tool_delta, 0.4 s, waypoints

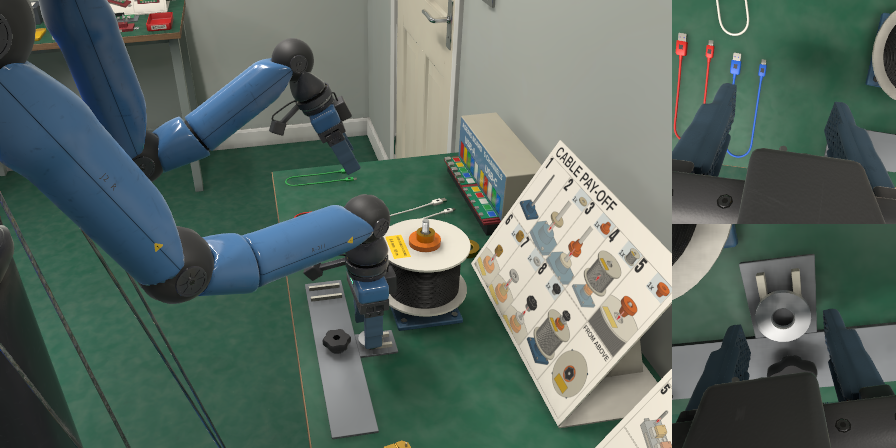R 24 787 880, 0 100 0, 22 0 -98, 58. L -1 611 1178, 41 91 6, 14 0 -99, 70. Base. Camera 1630, -2 54 84, 100 4 0

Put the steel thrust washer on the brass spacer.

R499499521500500500500 B500500500
